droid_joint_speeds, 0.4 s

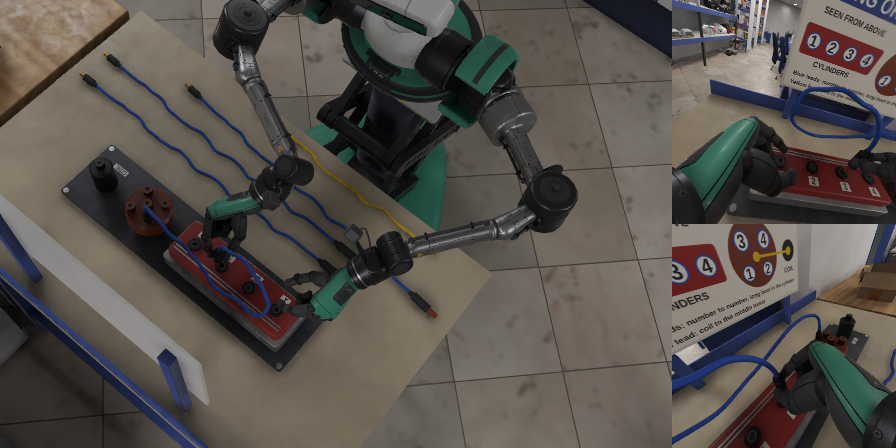R joints 121 4 -98 68 55 -87 144, 706 33 133, 60 28 -75, 42 -91 0, 4, tips 14 34 124, 17 61 126, 6 45 62, -10 43 55, -22 42 51. L joints 117 61 -98 96 84 -32 80, 683 182 125, 27 -75 -60, -94 -34 0, 15, tips 15 -26 124, 15 -68 125, 6 -43 74, -10 -40 66, -22 -39 60. Torso joints 154. Base. Camera 1101 449 1559, -37 -18 -91, -62 78 10

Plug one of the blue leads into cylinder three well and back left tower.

[0.00, 0.00, 0.00, 0.01, 0.00, 0.00, 0.00, 1.00, 0.004, 0.001, 0.002, 0.000, 0.000, 0.000, 0.000, 0.000, 0.003, 0.000, 0.000, 0.000, 0.000, 0.000, 0.000, 0.00, 0.00, 0.00, 0.00, 0.00, 0.00, 0.00, 0.84, 0.000, 0.000, 0.000, 0.000, 0.000, 0.000, 0.000, 0.000, 0.000, 0.000, 0.000, 0.000, 0.000, 0.000, 0.000, 0.000, 0.000, 0.000, 0.000]
